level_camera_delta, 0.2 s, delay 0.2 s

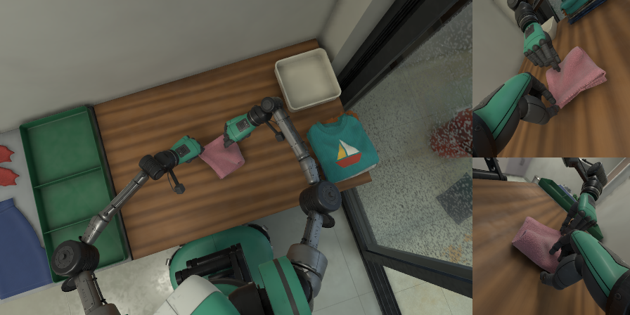R -7 1135 246, -21 97 -13, -85 -25 -46, 25, tips 16 19 124, 15 75 125, 6 44 74, -10 40 66, -21 40 60. L -136 1124 201, 13 99 10, -76 16 -62, 0, tips 16 -39 123, 16 -55 124, 6 -45 63, -10 -43 56, -22 -42 51. Base. Camera 1164, 0 99 17, 100 0 0

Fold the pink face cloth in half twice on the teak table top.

R500507500500500501499t500500500i499499500m500500500r500500499l500500500 Lt500493498i501508497m500500500r500500500l500500500 B500500500
